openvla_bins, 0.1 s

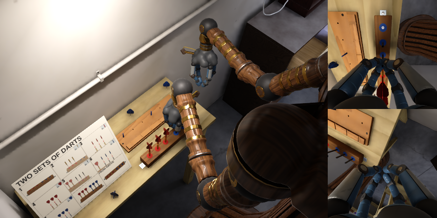R 188 -133 1668, -4 83 56, 92 -19 35, 14, tips 0 -16 179, 16 0 179, 0 17 179, -16 0 179. L 59 74 1527, -4 54 84, 100 2 3, 0, tips 0 9 179, 8 -1 179, -2 -10 180, -11 1 179. Base. Camera 1431, 3 -54 -84

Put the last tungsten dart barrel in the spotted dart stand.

128 128 128 128 128 128 18 128 128 128 128 128 128 128 128 128 128 128 128 128 128 128 127 144 153 0 128 128 128 128 128 128 128 128 128 128 127 128 128 128 128
